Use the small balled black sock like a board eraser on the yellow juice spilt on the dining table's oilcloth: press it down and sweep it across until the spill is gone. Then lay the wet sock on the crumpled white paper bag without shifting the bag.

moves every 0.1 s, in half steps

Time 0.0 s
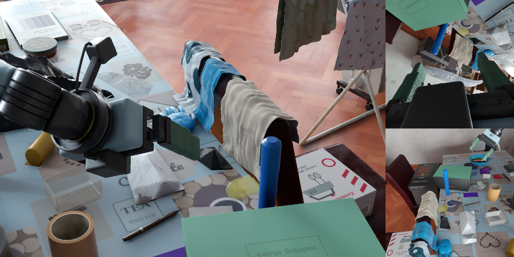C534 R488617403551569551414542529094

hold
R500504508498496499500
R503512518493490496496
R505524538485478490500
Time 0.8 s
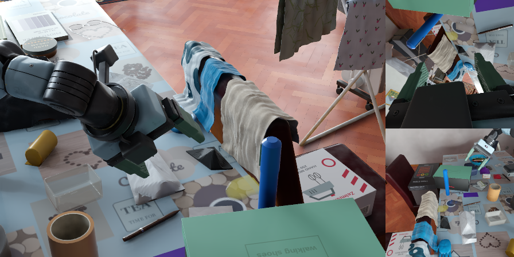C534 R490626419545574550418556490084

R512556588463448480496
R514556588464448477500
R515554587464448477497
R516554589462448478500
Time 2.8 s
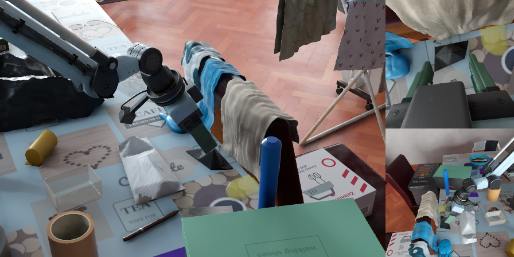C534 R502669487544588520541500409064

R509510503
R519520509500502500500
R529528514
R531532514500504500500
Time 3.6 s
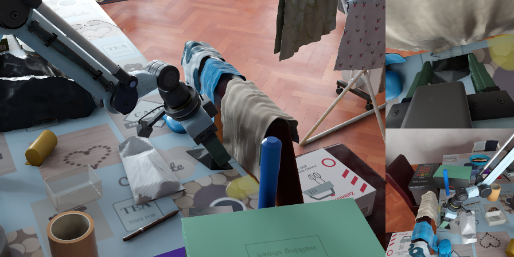C534 R510680491544588519539500408064

R501514502
R500504500500500500497
R500502500500500500509
R500502500500500500490
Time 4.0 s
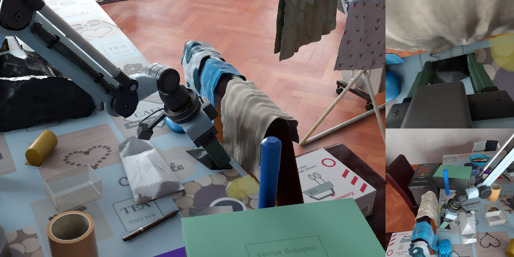C534 R510681491544588519539500408061

R500502500500500500490
R500500500500500500490
R500500500500500500490
R500502500500500500490
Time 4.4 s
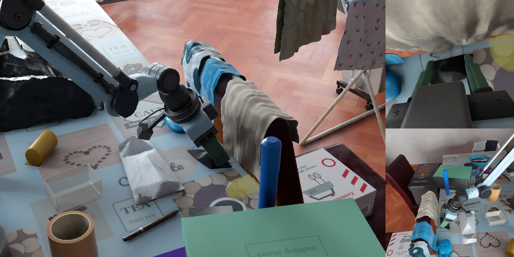C534 R510681491545588519539500408051

R500502500500500500490
R500502500501500502490
R500500500501500502490
R500500500500500500490
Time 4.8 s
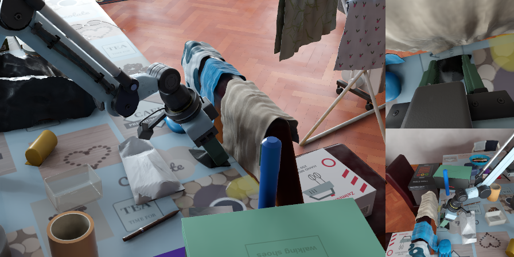C534 R510681491544588519539500408043

R500502500500500500490
R500502500500500500490
R500502500500500500490
hold
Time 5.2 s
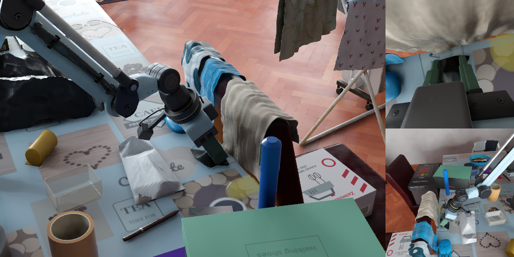C534 R510681491544588519539500408033

R500502500500500500490
R500500500500500500490
R500500500500500500490
hold
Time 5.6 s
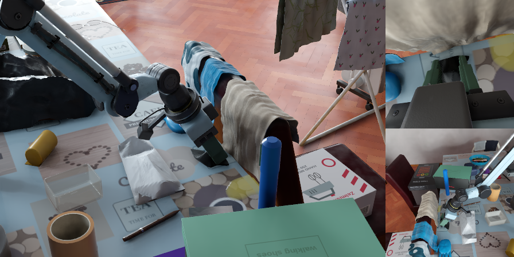C534 R510681491544588519539500408031

hold
R500502500500500500490
R500502500500500500490
R500502500500500500492
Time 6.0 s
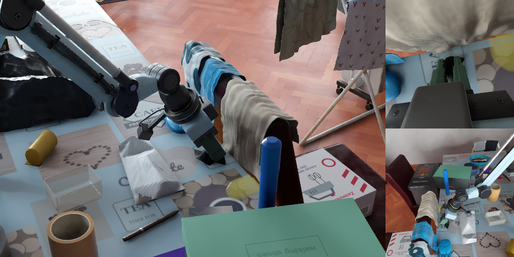C534 R510681491544588519539500408012

R500502500500500500492
R500500500500500500494
R501500502500500500494
R501502502500500500495
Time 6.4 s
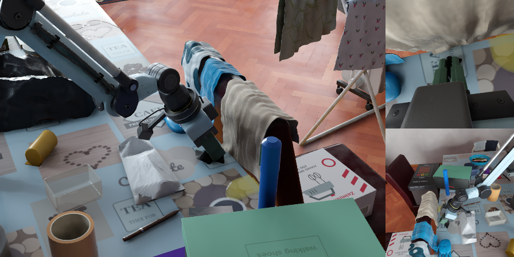C534 R510681491545588519539500408009

R500502500500500500495
R500502500500500500495
hold
hold
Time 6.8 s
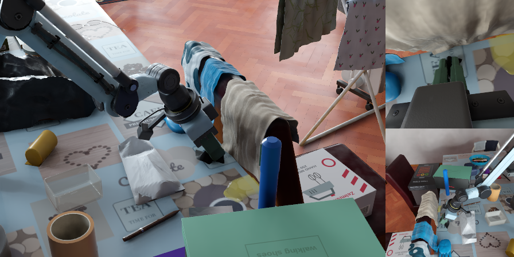C534 R510681491545588519539500408009

R499490498
R503480495
R507474481
R513476465
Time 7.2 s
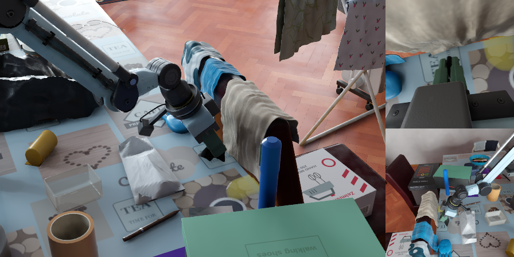C534 R510678489544588519539500408009

R515484452500502500500
R516492449
R515498458500502500500
R510500472
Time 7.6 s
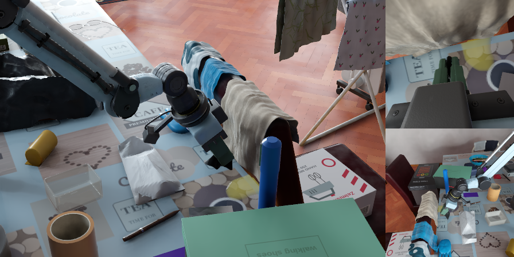C534 R514675479545588518538500408009

R504500486
hold
hold
hold
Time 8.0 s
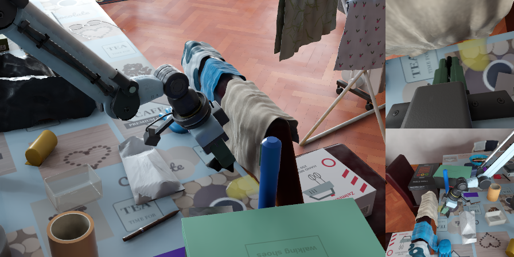C534 R514675478545588518538500408009

R501508498500502500500
R503516495
R506520492500504500500
R506522492
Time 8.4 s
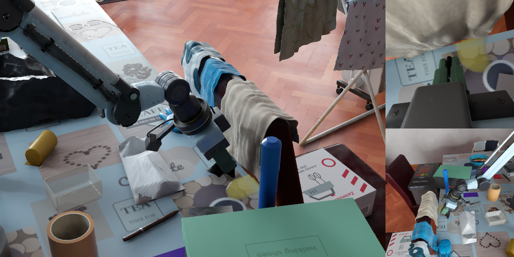C534 R515678477545588518537500407009

R504522493500504500500
R502518493
R503510495
hold
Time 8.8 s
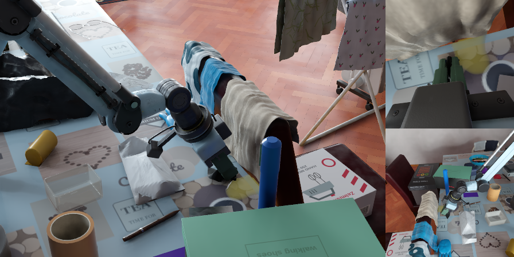C534 R515681476545587517535500406009

hold
hold
R502506487
R507506473
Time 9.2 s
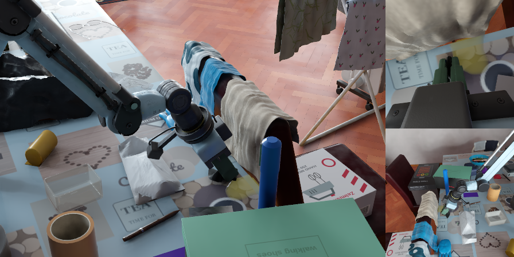C534 R516681474545587518535501406009

R511506461
R514506454
R513506452
R515506452
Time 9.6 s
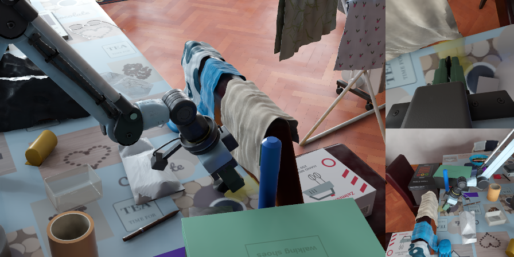C534 R518681467545587518535501406009

R519506453
R525506457
R533506469
R540506482
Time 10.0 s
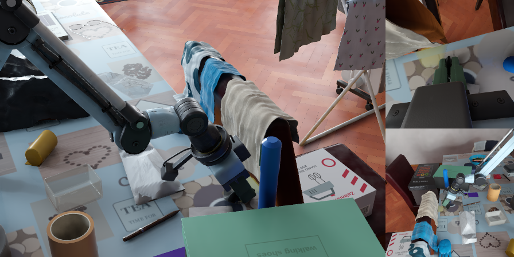C534 R522681460545588518535501406009

R545506497
R543506510
R526506526
R507506538
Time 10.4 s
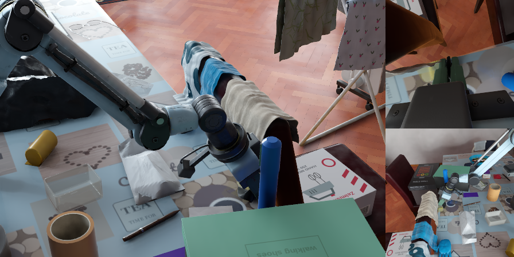C534 R529681461545588517535500406009

R493506546500500500500
R486506546
R480506546
R478506546
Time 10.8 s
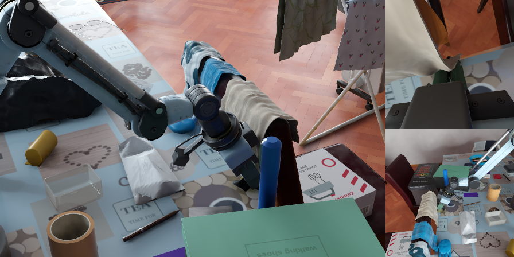C534 R527681470545588516535499406009

R478504546
R476506547
R473506543
R468504539
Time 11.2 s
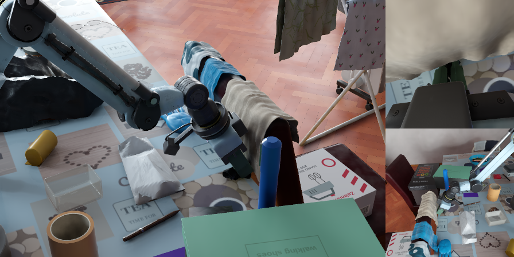C534 R523681478545588516535499406009

R468504532
R473506523
R481504514
hold
